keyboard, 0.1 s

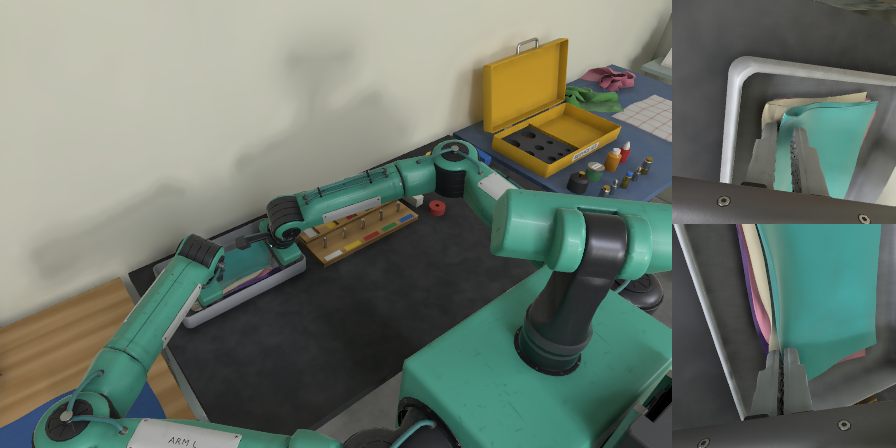R -151 860 854, -22 93 30, -55 -37 75, 2. L -306 860 740, -22 93 31, -55 -38 74, 13. Base. Camera 1748, 0 65 76, 100 0 0

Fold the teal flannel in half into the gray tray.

R> z24 L> z13
